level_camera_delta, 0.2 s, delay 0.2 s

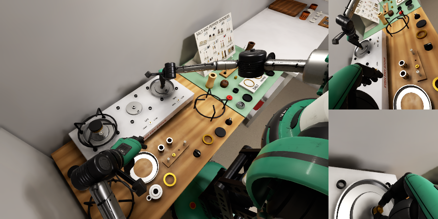R 2 682 679, -1 100 3, -17 -3 98, 4, tips 15 33 124, 16 59 125, 6 45 63, -10 43 56, -22 42 51. L -87 546 181, 0 100 0, -42 0 -91, 96, tips 15 12 123, 21 -106 124, 4 -106 125, -13 -107 122, -28 -104 102. Base. Camera 790, 2 81 59, 100 -2 0

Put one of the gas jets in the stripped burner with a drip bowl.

R500502499500500500510t500492500i499509500m500500502r500498503l500498502 L500500500 B500500500
